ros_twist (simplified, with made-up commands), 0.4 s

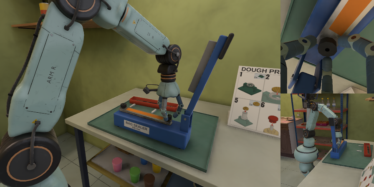R 326 -329 127, -3 -7 -100, 95 -31 0, 38, tips 0 -27 147, 23 14 146, -23 13 146. Base. Camera -266 -315 423, 93 17 -33, 18 -98 1

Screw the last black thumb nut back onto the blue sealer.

twist: {linear: {x: 0.001, y: -0.001, z: 0.000}, angular: {x: 0.04, y: 0.16, z: 2.06}}
gripper: {position: 0.038}
thumb: {thumb_x: 0.000, thumb_y: 0.000, thumb_z: 0.000}
index: {index_x: 0.000, index_y: 0.000, index_z: 0.000}
middle: {middle_x: 0.000, middle_y: 0.000, middle_z: 0.000}
cmd_vel: {linear: {x: 0.000, y: 0.000}, angular: {z: 0.000}}
